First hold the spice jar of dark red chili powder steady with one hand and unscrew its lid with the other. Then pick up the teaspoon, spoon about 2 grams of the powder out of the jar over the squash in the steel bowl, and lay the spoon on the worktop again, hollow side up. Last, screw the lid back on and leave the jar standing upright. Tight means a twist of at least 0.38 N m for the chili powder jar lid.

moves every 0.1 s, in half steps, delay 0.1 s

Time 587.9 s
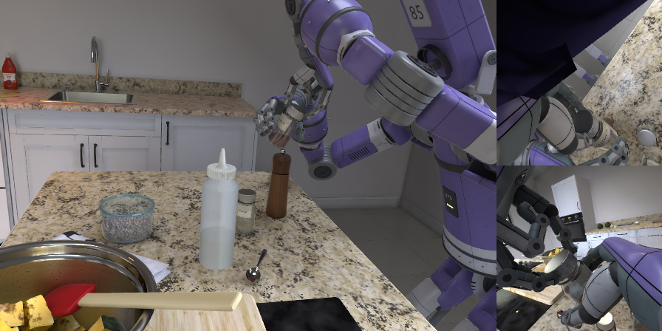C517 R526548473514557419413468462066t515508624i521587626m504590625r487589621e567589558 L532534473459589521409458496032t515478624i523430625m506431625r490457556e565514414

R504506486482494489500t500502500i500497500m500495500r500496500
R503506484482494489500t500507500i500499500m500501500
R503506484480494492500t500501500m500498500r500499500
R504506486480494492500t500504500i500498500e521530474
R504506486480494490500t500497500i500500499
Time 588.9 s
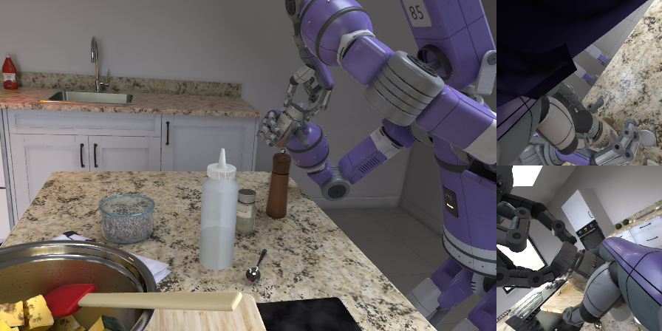C517 R529550465529526408412469463058t515510624i521583625m504584625r487584621e576602548 L532534473459589521409458496032t515478624i523430625m506431625r490457556e565514414

R500500500
hold
Rt500502500i500498500m500498500r500498500
Rt500505500i500495500m500495500r500495500
hold
Rt500505500i500495500m500495500r500495500
Rt500504500i500495500m500495500r500495500
Rt500504500i500495500m500495500r500495500
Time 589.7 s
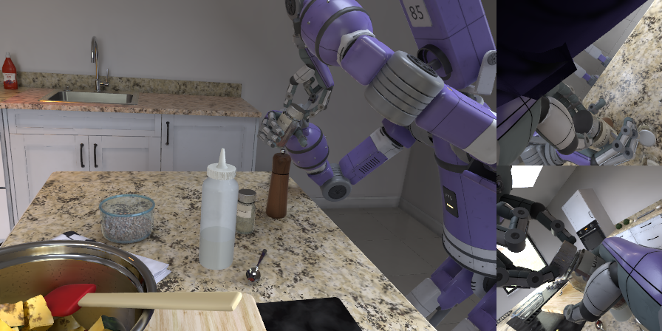C517 R529550465529526408412469463049t515515624i521578626m504579625r488579621e576602548 L532534473459589521409458496032t515478624i523430625m506431625r490457556e565514414

Rt500504500i500495500m500495500r500495500
Rt500504500i500495500m500495500r500495500
Rt500504500i500495500m500495500r500495500
Rt500504500i500494500m500495500r500495500
Rt500504500i500494500m500495500r500495500
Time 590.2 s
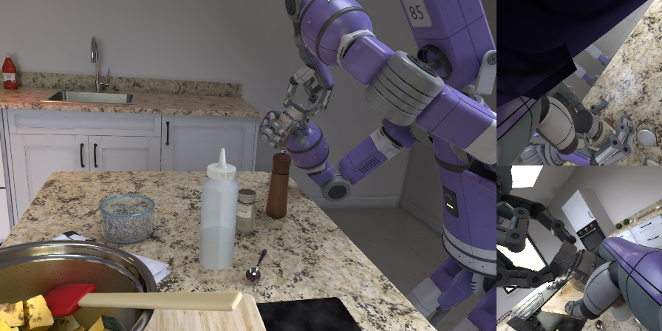C517 R529550465529526408412469463035t515521624i521571626m504571625r488571621e576602548 L532534473459589521409458496032t515478624i523430625m506431625r490457556e565514414

Rt500505500i500494500m500495500r500495500
Rt500505500i500494500m499495500r500495500
Rt500505500i500494500m499495500r500495500
Rt500505500i500494500m500495500r500495500
Rt500505500i501500500m500495500r500495500
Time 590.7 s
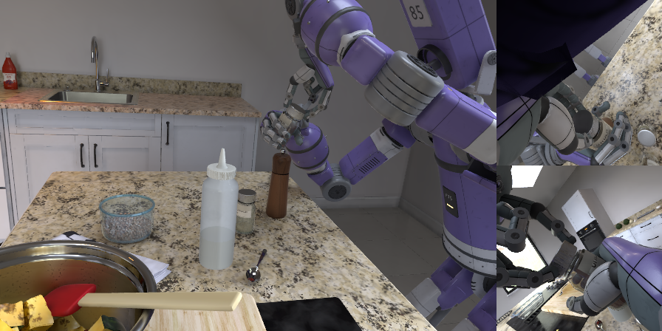C517 R528550465529526408412469463020t515527625i521562626m504563625r488564621e576602548 L532534473459589521409458496032t515478624i523430625m506431625r490457556e565514414

Rt499500500m500495500r500495500
Rm500495500r500495500
Rm500494500r500495500
Rm500494500r500495500
Rt500503500i499498500m500499500
